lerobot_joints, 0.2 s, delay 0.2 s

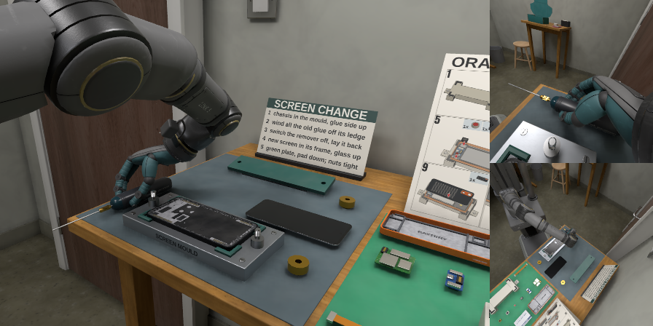R joints -7 71 40 56 6 83 -69, 393 299 16, -54 -19 -82, -33 94 0, 22, tips 13 22 104, 20 56 105, 6 57 105. Torso joints 514. Base. Camera 255 -271 286, 52 78 -34, 83 -55 2
{"j1.pos": -7.1, "j2.pos": 71.3, "j3.pos": 39.7, "j4.pos": 56.3, "j5.pos": 6.0, "j6.pos": 82.8, "j7.pos": -68.7, "grip.pos": 27, "thumb_x.pos": 12.6, "thumb_y.pos": 22.4, "thumb_z.pos": 103.9, "index_x.pos": 19.8, "index_y.pos": 56.4, "index_z.pos": 105.2, "middle_x.pos": 5.9, "middle_y.pos": 56.8, "middle_z.pos": 105.2, "t1.pos": 514.2, "forward.pos": 0.0, "left.pos": 0.0, "turn_left.pos": 0.0}

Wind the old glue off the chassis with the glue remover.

{"j1.pos": -7.1, "j2.pos": 71.3, "j3.pos": 39.5, "j4.pos": 56.3, "j5.pos": 5.8, "j6.pos": 82.8, "j7.pos": -68.6, "grip.pos": 8, "thumb_x.pos": 13.6, "thumb_y.pos": 34.9, "thumb_z.pos": 100.4, "index_x.pos": 18.8, "index_y.pos": 48.4, "index_z.pos": 103.1, "middle_x.pos": 4.9, "middle_y.pos": 47.9, "middle_z.pos": 102.1, "t1.pos": 514.1, "forward.pos": 0.2, "left.pos": 0.0, "turn_left.pos": 0.0}
